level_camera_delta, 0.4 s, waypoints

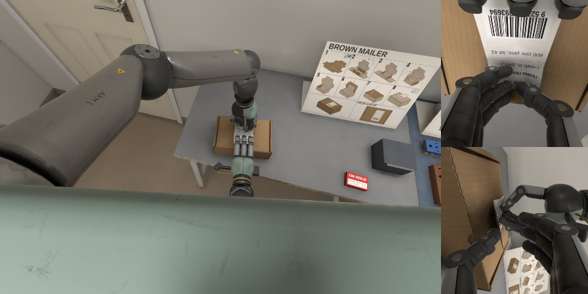R 84 695 334, 9 17 98, 1 -98 17, 29, tips 0 -28 146, 23 15 146, 0 18 146, -23 17 146. L 94 729 433, 8 100 0, -99 8 10, 4, tips 0 11 144, 23 -12 147, 0 -11 147, -23 -11 147. Base. Head 3 66. Camera 822, 0 91 41, 100 0 0

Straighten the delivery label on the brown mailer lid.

R495495460496500500496t500505497i500503500m500500500r500501500 L500506499500500500506t500505502i500499501m500500500r500500500 B500500500 E499499
